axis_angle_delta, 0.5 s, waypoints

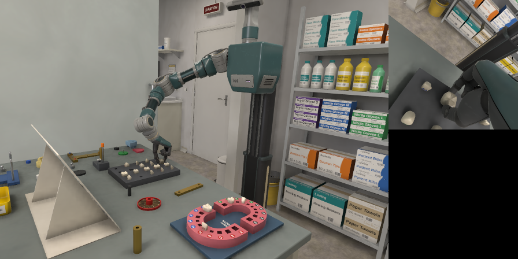R 384 -228 45, 0 0 -100, -100 -1 0, 11, tips 15 28 124, 15 64 126, 7 44 71, -10 40 63, -21 39 57. Base. Camera 1006 786 459, -62 -76 -21, -78 62 4

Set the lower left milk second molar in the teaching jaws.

position: 0.4 5.3 5.0; rotation: 0.00 0.04 -1.00 12.2; gripper: 0.0; thumb: 0.1 0.7 -0.2; index: 0.2 -1.0 -0.3; middle: 0.0 0.0 -0.5; ring: 0.0 0.1 -0.5; little: 0.0 0.0 -0.4
base: 0.0 0.0 0.0
